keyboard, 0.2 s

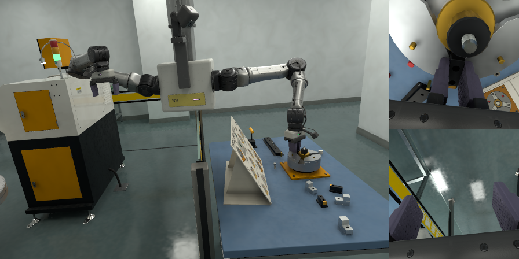R -429 165 1210, 0 100 0, -99 0 14, 94. L 461 530 1222, 0 100 0, -87 0 -50, 16. Base. Camera 628, -3 30 95, 100 9 0

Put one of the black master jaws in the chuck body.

L> d2 s3 x16
